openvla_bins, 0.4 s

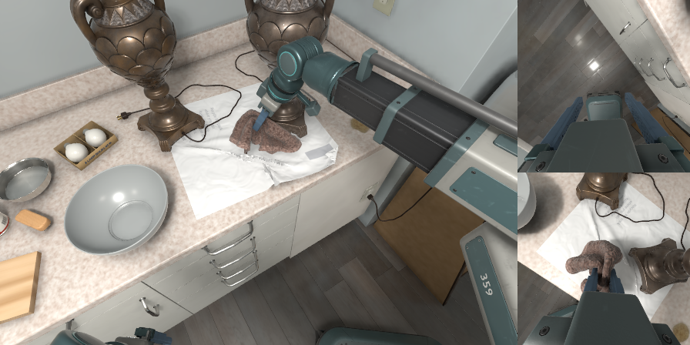R 3 -129 726, -31 34 89, 53 -71 46, 18. L -164 324 450, 4 56 82, 10 -82 56, 80. Camera 703, -4 -56 -83

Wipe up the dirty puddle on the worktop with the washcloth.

128 128 128 128 128 128 31 128 128 128 128 128 128 255
